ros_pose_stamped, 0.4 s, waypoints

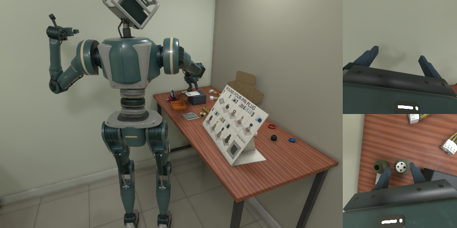R 648 -353 72, 31 -28 -91, -67 -74 0, 53. L 328 457 560, 98 19 -7, 19 -98 2, 110. Base. Camera -1020 -283 674, 89 7 -46, 6 -100 -3
right_pose: {position: {x: 0.6482, y: -0.3533, z: 0.0716}, orientation: {x: 0.911, y: -0.353, z: 0.200, w: 0.078}}
right_gripper: {position: 0.0525}
left_pose: {position: {x: 0.3281, y: 0.4574, z: 0.5596}, orientation: {x: -0.727, y: -0.077, z: -0.680, w: 0.056}}
left_gripper: {position: 0.1100}
base: {forward: 0.0000, left: 0.0000, turn_left: 0.000}

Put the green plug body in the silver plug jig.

right_pose: {position: {x: 0.6496, y: -0.3580, z: 0.0285}, orientation: {x: 0.911, y: -0.353, z: 0.201, w: 0.077}}
left_pose: {position: {x: 0.3278, y: 0.4572, z: 0.5598}, orientation: {x: -0.727, y: -0.077, z: -0.680, w: 0.056}}
base: {forward: -0.0002, left: 0.0001, turn_left: 0.000}
